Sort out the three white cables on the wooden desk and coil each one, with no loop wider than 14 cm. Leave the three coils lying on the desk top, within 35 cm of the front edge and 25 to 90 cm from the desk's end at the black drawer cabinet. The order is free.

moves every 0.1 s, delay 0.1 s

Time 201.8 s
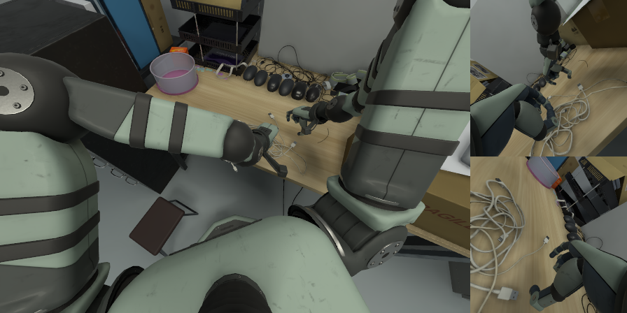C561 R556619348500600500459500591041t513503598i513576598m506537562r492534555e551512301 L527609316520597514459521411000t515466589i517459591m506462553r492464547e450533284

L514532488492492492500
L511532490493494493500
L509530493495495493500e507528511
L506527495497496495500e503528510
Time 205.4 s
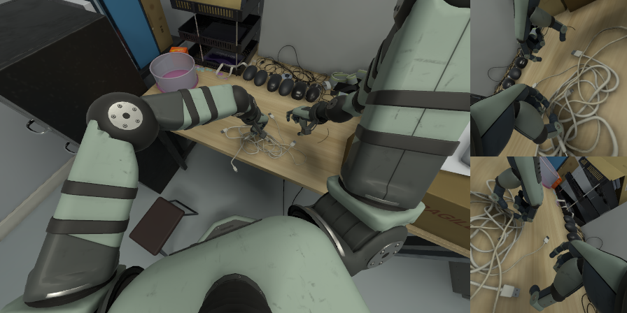C561 R556619348500600500459500591041t513503598i513576598m506537562r492534555e551512301 L521626344493599492431489429007t515474591i515447592m505464562r492466555e456547290

hold
L499499499
Lt500498500i500504500
Lt500496500i501505500
Li501505500
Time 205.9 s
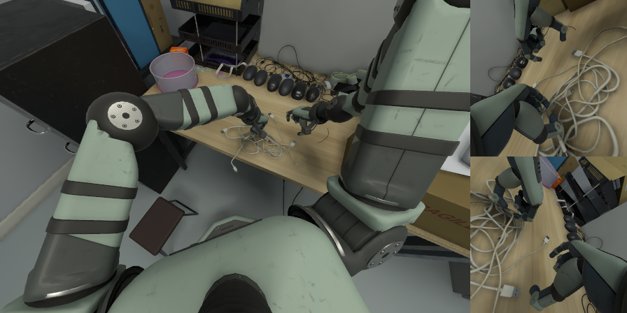C561 R556619348500600500459500591041t513503598i513576598m506537562r492534555e551512301 L521626344493599492431490428006t515474591i515447592m505464562r492466555e456547290

Lt500497500i501505500
Lt500497500i500505500
Li500505500
Lt500497500i500505499
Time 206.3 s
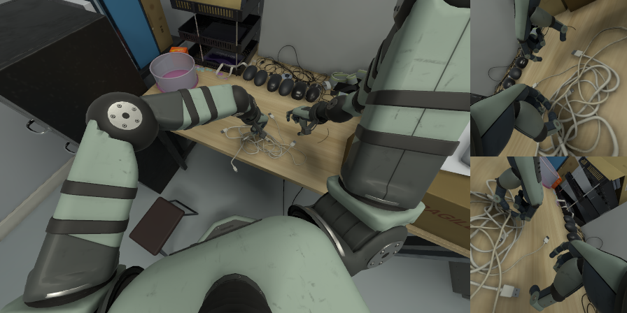C561 R556619348500600500459500591041t513503598i513576598m506537562r492534555e551512301 L521626344493599492431490428000t515470591i516454592m505464562r492466555e456547290

Lt500496500i501505499
Lt500496500i501505499e498508503
Lt500495499i501505498e495515505
L499500499t500498498i500503498e494519506
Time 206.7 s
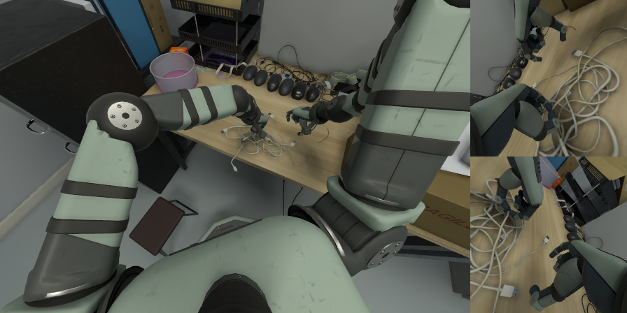C561 R556619348500600500459500591041t513503598i513576598m506537562r492534555e551512301 L521626344493599492431490428000t515468592i516457593m505464562r492466555e455550291

L499500499t501493496i501507495m500500498r500500499e495521506
Lt501490494i502510493m501500497r500500497e496520505
L501497494500500501500t502488493i503511492e499514503
L505491486m500500497e499501500
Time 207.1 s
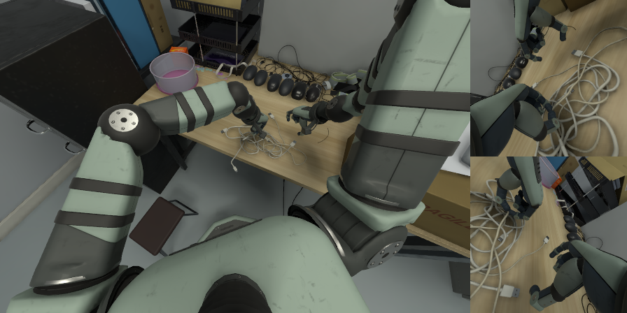C561 R556619348500600500459500591041t513503598i513576598m506537562r492534555e551512301 L521625344493599492431490428000t515468591i516457592m505464561r492466554e453556293

L510488478501503499500m500500497r500500498e495495499
L514489473502509497500i502510493r500500498e492497500
L518494469503515495500m500500497r500500498
L521497467504518494500r500500498
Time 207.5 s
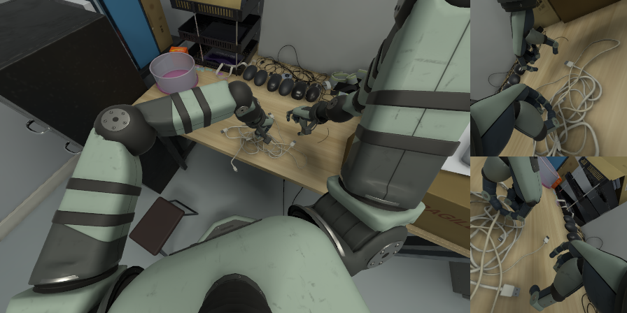C561 R556619348500600500459500591041t513503598i513576598m506537562r492534555e551512301 L526621335495600495425493435000t515467591i516457592m506464557r492466551e449556293

L522500466504519494500m500500497r500500498
L523502466504519494500r500500498
L523507469503518495500m500500498r500499498
L524511474502518497500m500499498e510514502
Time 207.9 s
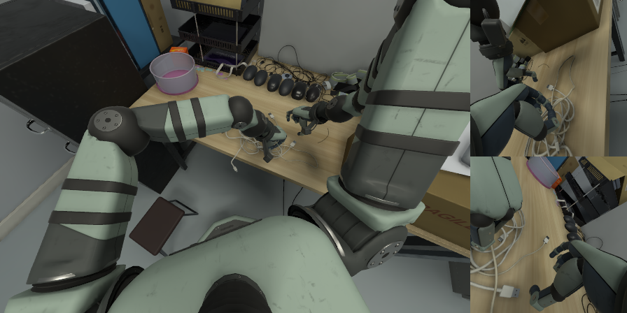C561 R556619348500600500459500591041t513503598i513576598m506537562r492534555e551512301 L536622321503600501409504458000t515467591i516457592m505464554r492466549e448558293

L523515479500518499500
L521517483500517500500r500499499
L516518486500512500500
L511518490
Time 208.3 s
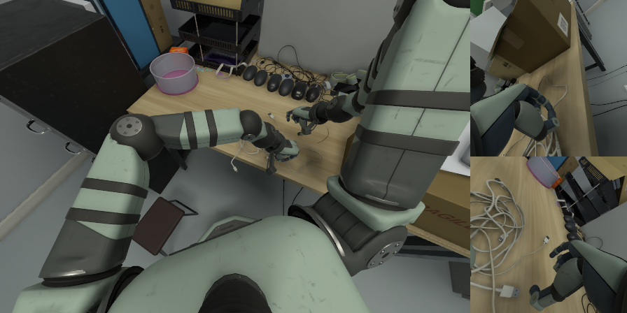C561 R556619348500600500459500591041t513503598i513576598m506537562r492534555e551512301 L545629313505600501402505482000t515467590i516457592m505463553r492465548e455564293

L506514494
hold
hold
hold
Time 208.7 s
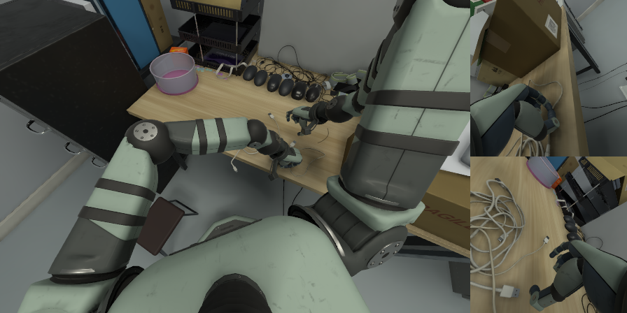C561 R556619348500600500459500591041t513503598i513576598m506537562r492534555e551512301 L548634311505600500401505484000t515467591i516457592m505463553r492464547e457566293

hold
hold
L499500500500501500500
hold
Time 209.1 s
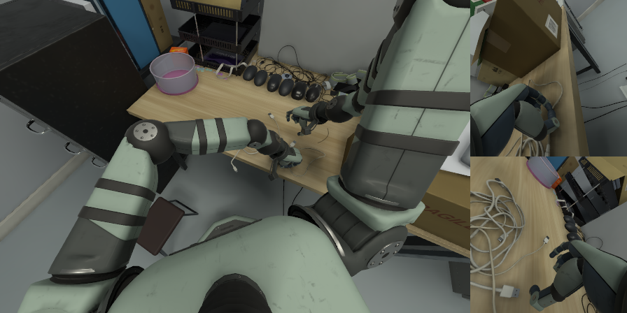C561 R556619348500600500459500591041t513503598i513576598m506537562r492534555e551512301 L548634311505600500401505484000t515467591i516457592m505463553r492464547e456566294

hold
hold
R501498507 Lt500492495i501508494m500500501
R502497516 Lt499502499i499496498m500501504r500501503
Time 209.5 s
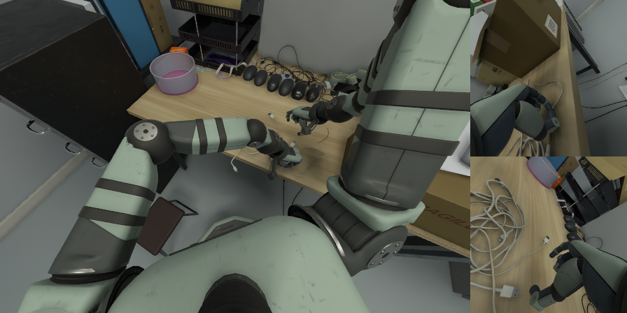C561 R556619348500600500459500591041t513503598i513576598m506537562r492534555e551512301 L548634311505600500401505485000t515467590i516457592m505463553r492464547e457566294

R503497519 Lt499513501i498484500m500500505r500502507
R502497517 Lt498517500i497480500m500502507r500501506
R501497510 Lt499516501i497482500m500501506r500501505
Lt499509501i498491500m500500505r500500503
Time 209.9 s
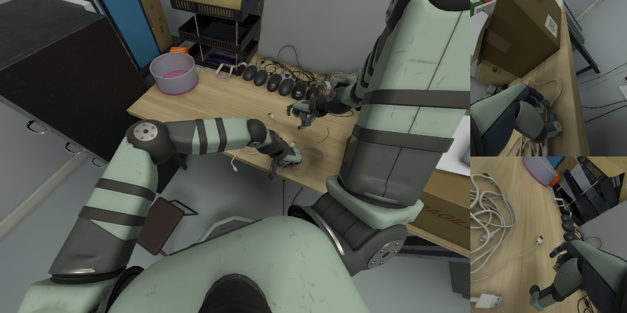C561 R558618356500600500459500591041t513503598i513576598m506537562r492534555e551514303 L548634311505600500401505485014t514479591i514442592m505464559r492466553e457566293

Lt500504500
hold
hold
L499498499
L498492499
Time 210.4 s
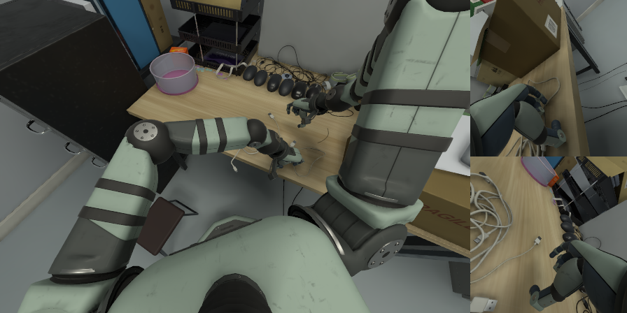C561 R558618357500600500459500591041t513503598i513576598m506537562r492534555e551514303 L548634311505600500401505485023t514485591i513436592m505463562r492466555e456566293

L498485498
L497482498
L497483498
L498489499
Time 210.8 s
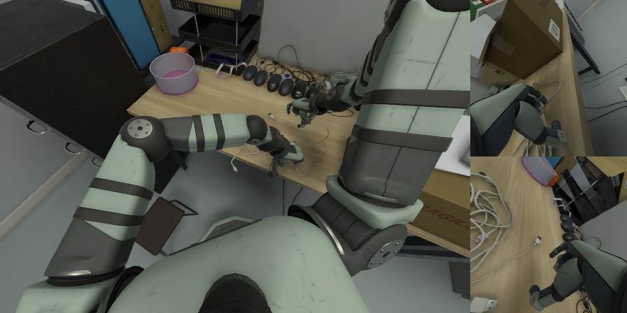C561 R558618357500600500459500591041t513503598i513576598m506537562r492534555e551514303 L547628311505600500401505485023t514485591i513436592m505463562r492466555e455561293

hold
hold
hold
L500500499501500496500t499503500i500496500
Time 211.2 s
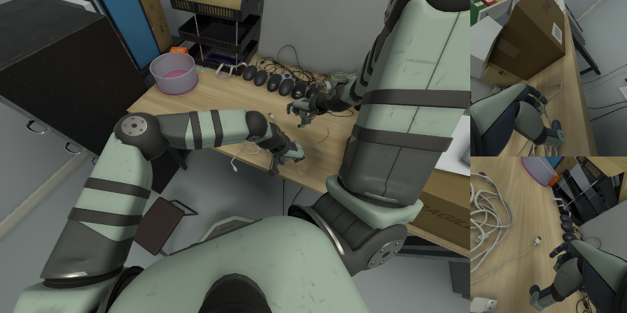C561 R558618357500600500459500591041t513503598i513576598m506537562r492534555e551514303 L547626311505600500401505485023t514485591i513436592m505463562r492466555e455561293

L501502499502500493500t499507501i499493501e487516503
L500503499502500491500t499510505i499490505
L500503499501499491500t500508505
L501503499501499492500t500505504i500496504
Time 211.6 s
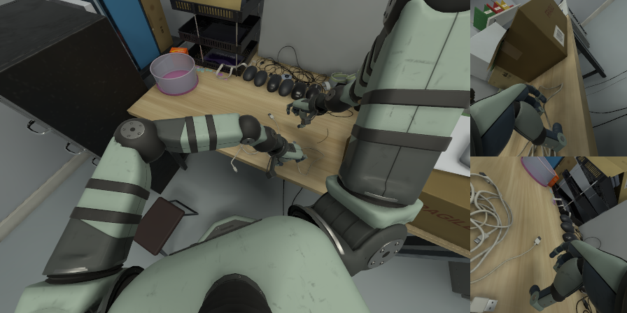C561 R558619357500600500459500591041t513503598i513576598m506537562r492534555e551514304 L547628311515599502402515485035t513493593i512428595m505463562r492466555e449568294

L501502499502500492500t500502502
L500501499
hold
hold
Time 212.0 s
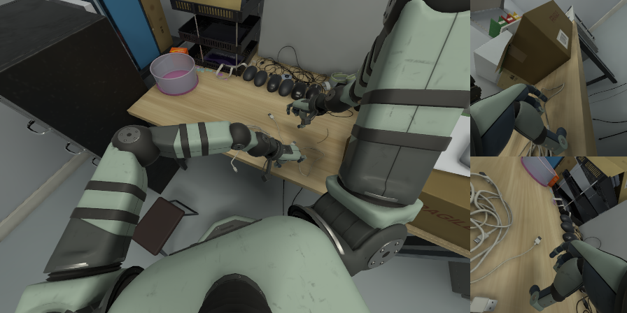C561 R558619357500600500459500591041t513503598i513576598m506537562r492534555e551514304 L548629311524597504404524485039t513496596i513426597m505463562r492466555e446571294

hold
hold
L495489500t500497496i500503496
L490480501500499500500t500493494i500507494
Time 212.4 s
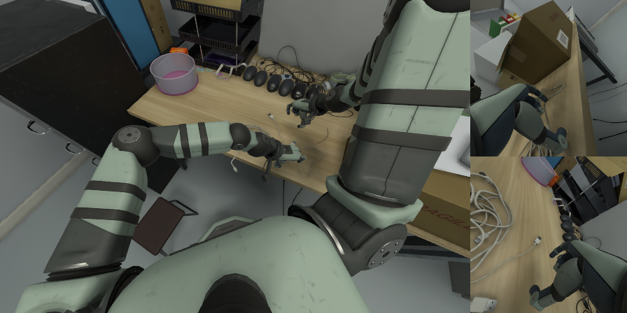C561 R558619357500600500459500591041t513503598i513576598m506537562r492534555e551514304 L548627311524597504404524485038t513495596i513427597m505463562r492466555e446570294

L484480506499494502500t501490495i501509495
L480485511498488505500t501489497i501510498
L476490516498484507500t501490499i501510500
L475495520497482508500t501490499i501511500
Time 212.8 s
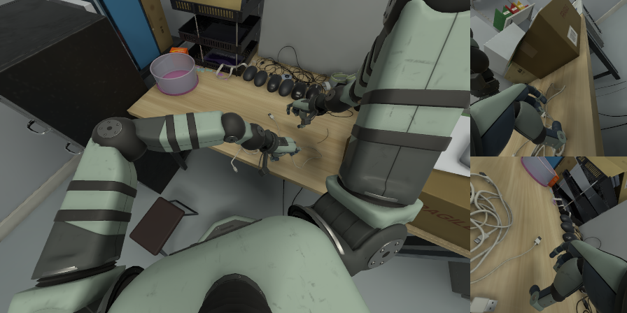C561 R558619357500600500459500591041t513503598i513576598m506537562r492534555e551514304 L539621316517598505406518470020t514484591i514438592m505463562r492466555e441563294

L475498523497482508500t501492500i501505500
L477499524496483508500i501505500e504493499
L480501525496484508500t500496500i500504500
L484503526495485507500t499503500i500503499
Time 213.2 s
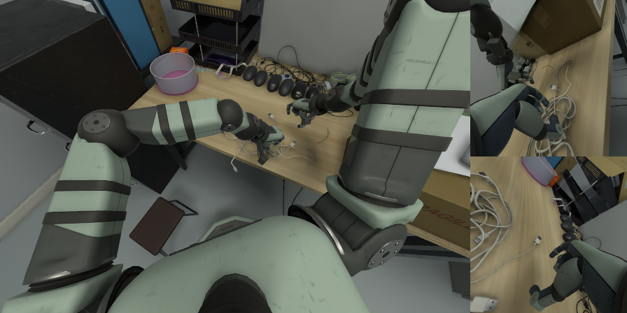C561 R558618357500600500459500591041t513503598i513576598m506537562r492534555e551514303 L530620327504600502416504446009t515475591i515445592m505463562r492466555e443558293

L485504527495486507500t500498497i501509496m500500498r500500498
L486506526495486507500t500502500i500501500m499500500r499500500
L488507523496489506500t501497500r500500501
L490507520497493504500t501496499i501503500m499500500r500500501
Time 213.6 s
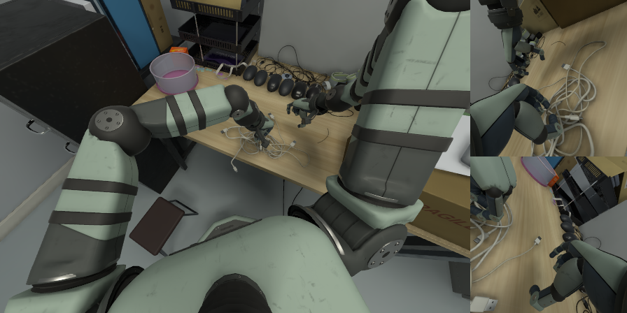C561 R558618357500600500459500591041t513503598i513576598m506537562r492534555e551514303 L523623338495600494428492431007t514476590i515449591m505463562r491466555e450557293

L491509517499496502500t500500501i500499500m500500501
R499499499 L493510513t500499500i500499500
L496506507i499497501
hold
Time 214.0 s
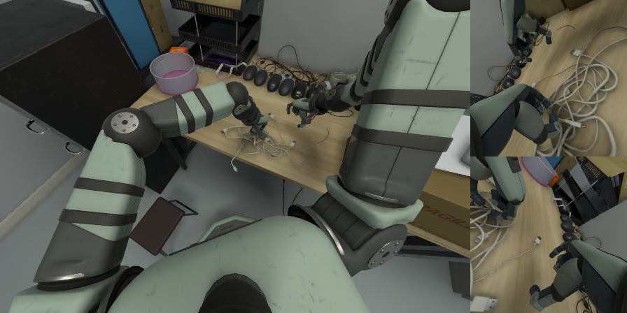C561 R558618357500600500459500591041t513503598i513576598m506537562r492534555e551514303 L521627344493599492431490428005t515474590i515448591m505464563r492466556e452558293

hold
hold
L499499499
hold
